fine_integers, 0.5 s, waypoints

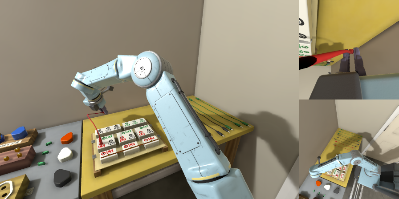R 666 177 89, 29 -30 -91, 73 69 0, 10. Camera 0 198 426, 84 -35 -41, -39 -92 -4
66598,17654,8937,10813,25164,-2348,1047

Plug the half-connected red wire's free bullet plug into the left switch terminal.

61011,18425,12859,15444,25899,-1037,0
